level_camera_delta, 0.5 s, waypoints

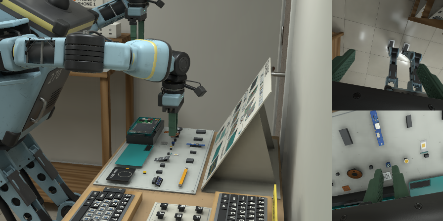R 27 503 1445, 0 100 0, -18 0 -98, 17. L -103 300 1893, 0 100 0, -17 0 -98, 110. Base. Camera 1405, 0 29 96, 100 -1 0

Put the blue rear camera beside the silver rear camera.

R501526498500500500500 L500500500 B500500500
